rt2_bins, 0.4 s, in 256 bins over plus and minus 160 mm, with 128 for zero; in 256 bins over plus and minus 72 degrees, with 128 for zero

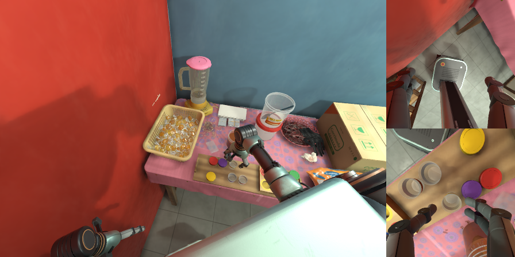R 425 -377 68, -1 0 -100, 90 43 -1, 52, tips 0 -35 146, 12 35 147, -12 34 147. L 273 179 130, 6 -19 -98, 17 -97 19, 126, tips 0 75 145, 12 -74 147, -12 -74 147. Base. Camera 122 -29 863, 57 -23 -79, -37 -93 0

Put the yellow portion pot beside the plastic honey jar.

0 128 128 112 128 127 128 168 128 132 128 128 124 128 128 124 128 128 128 128 128 128 128 0 128 128 128 128 128 128 128 128 128 128 128 128
